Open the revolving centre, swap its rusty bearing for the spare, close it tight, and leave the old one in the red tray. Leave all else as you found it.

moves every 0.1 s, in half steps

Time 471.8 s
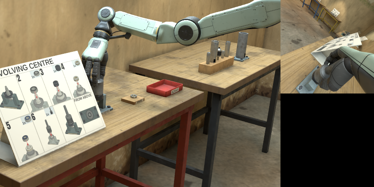C518 R467632690500600500464500407051t522519649i532589650m508589650r487552568e553577688

R500500502500526498500t499499500m500501500
R500500502500540500500i500501500
R502500501500546500500t500496500i500504500m500504500
R502500500500548500500t499495500i499508500m500509500r500498505
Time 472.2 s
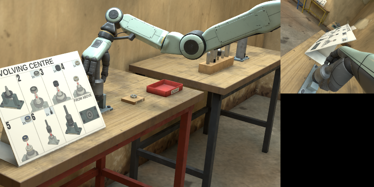C518 R467632690500600500441500419054t521518649i532591650m508591650r487552568e559589685

R500500500500550500500t499496500i499508500m500508499r500497508
R500502500500560500500t499500500i499504500m500504499r500497508
R500502498500570500500i500500499m500500499r500499506
R501500498500574500500i500499500r500500504
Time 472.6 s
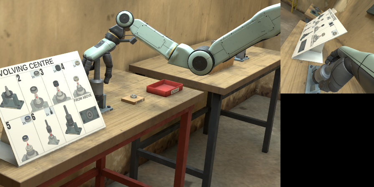C518 R467632690500600499408500461063t520515649i531597650m508598649r487549577e568603680

R500500498502576500500i500499500m500499500r500500503
R500500498502576500500
R500500498502574501500
R500502500502574500500
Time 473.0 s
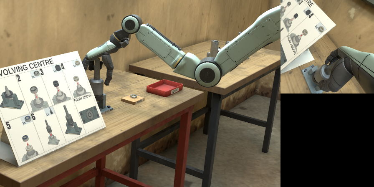C518 R468632690500600499402500517062t520515649i531597650m508597649r487549579e573611671

R500502498502574500500
R498500499502576500500
R500502498501576498500
R500500498501578498500t500501500i500499500m500499500
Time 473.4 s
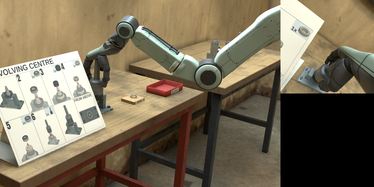C518 R468633690499600499427500569062t520515649i531597650m508597649r487549579e571611663

R500500498501578498500t500505500i500495500m500496500
R498500499501580498500m500496500
R498500500503574497500t500505500i500495500m500496500
R500498498503554497500t500504500i500495500m500496500
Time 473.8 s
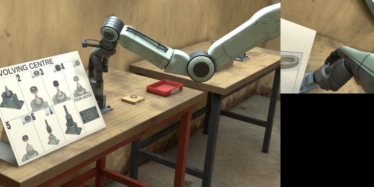C518 R467633690499600500476500597054t519519649i531591650m508593649r487549579e562602657

R500498498501532498500t500499500i500495500m500496500
R500500500501514498500i500499500m500496500
Rt501506499i500497499m500498499
R502500500500500500500t501516498i499493499m500495499r500500497
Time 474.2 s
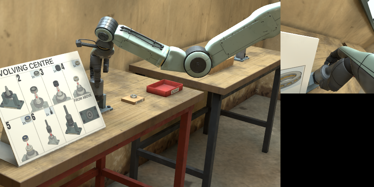C518 R467633690500600500485500599051t520520649i531589650m508590649r487549579e559598656

Rt502524496i499489498m500491498r500500496
Rm500490498
R500500502500494500500t501523496i499487498m500488497r500500497
R500500500500482500500r500500497
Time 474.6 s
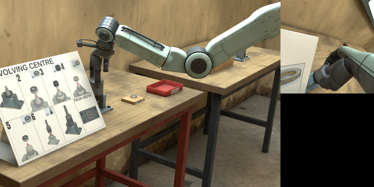C518 R467633690500600500482500598048t520522649i531588650m508589649r487549575e559599656

R502500500500464500500r500500497
R502500500500442500500r500501497
R500500500500426500500r500501497
R500500500500420500500
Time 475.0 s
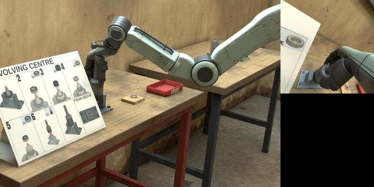C518 R467632690500600500440500580048t520522649i531588650m508589649r487550571e567607659

R502500501500420500500t501524495r500501497
R500500502498422500500
R500500502498424500500
R500500502498424500500r499501498
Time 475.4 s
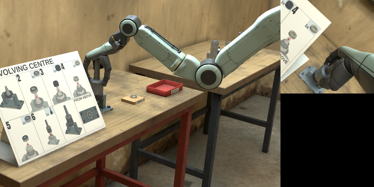C518 R467632690500600501405500533048t520522649i532588650m508589649r487551568e573612666

R500500502498424500500
R500500502498424500500
R500500502498424500500
R500500502498424500500
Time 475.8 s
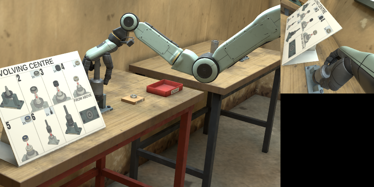C518 R468632690500600501403500476048t520522649i532588650m508589649r486551567e572608675

R500500502498424500500
R500500502498422500500
R499500502498430499500
R499500502500444498500
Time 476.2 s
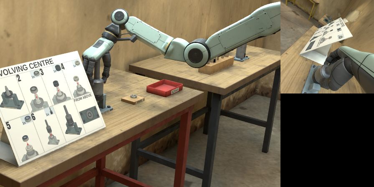C518 R468632690500600500430500429048t520522649i532588650m509589649r486551567e564597683

R500500500500450500500
R498500500500452500500
R499500502500454498500t500514498i499492499m500494499
R499500502500460500500t500502500i500499500m500499500
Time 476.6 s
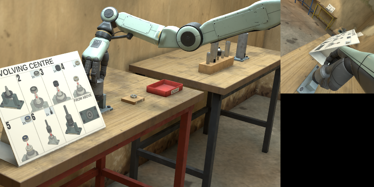C518 R468632690500600500459500409048t521521649i532589650m509589650r486551567e556582687

R498500500500476500500t500499500i500501500m500501500
R500500500500504498500
R500500502500526498500t499500500i500501500m500501500
R500500502500540500500t499500500m500501500
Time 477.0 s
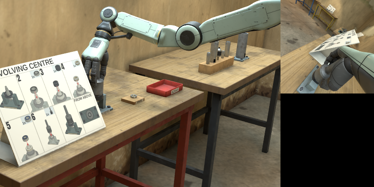C518 R467632690500600500452500412052t521519649i532591650m509591650r486551567e555581687

R502500500500546500500t500496500i500504500m500504500
R502502500500548500500t499494500i499508500m500507500r500498505
R500500498500550500500t499496500m500505500r501497507
R500500498500560500500i499503500r501498509
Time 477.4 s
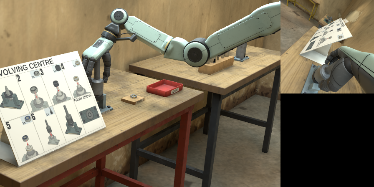C518 R468632690500600500427500432063t520515649i531597650m509597650r486549571e563596683

R500502500500570500500r501499507
R502502500500576500500t500501500r500500505
R500500498502576500500i500499500r500500503
R500500498502574500500
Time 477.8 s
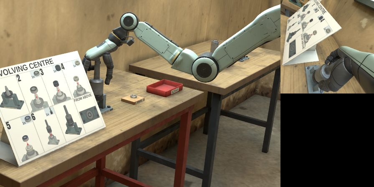C518 R468632690500600499401500489063t520515649i531597650m509597650r487548579e571608675

R500500498502574501500r500500501
R500502498502574500500
R500502498502574500500
R498500500502576500500
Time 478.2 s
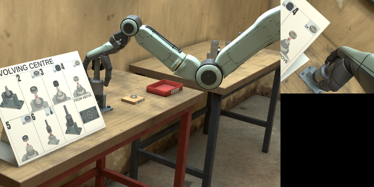C518 R468632690499600499410500545062t520516649i531597650m509597650r487548579e573612667

R500500500502576500500
R500500498501578498500t500501500i500498500m500499500
R500500498501580498500t500505500i500495500m500495500
R498500499501580498500
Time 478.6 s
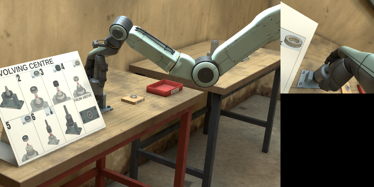C518 R468632690499600499445500584060t520517649i531595650m509596650r487548579e568608660

R498500499501572498500i500494500m500495500
R500500498501554498500t500499500i500494500m500495500
R500500500501528498500i500493499m500495500
R502500500501496498500t500502499i500498499m499499499
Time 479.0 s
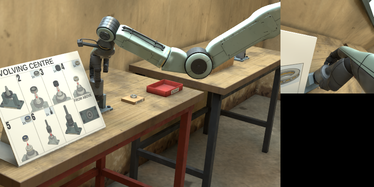C518 R467632690499600500483500598052t519518649i531589650m509590650r487548579e560599656

R502500500501468498500t501512499i499495499m499496499r500500498
R501498498500440498500t501521496i498491498m499492497r500500496
R502498500500424500500t501523496i498487498m500490498
R500498500500420502500m500490497r500500496
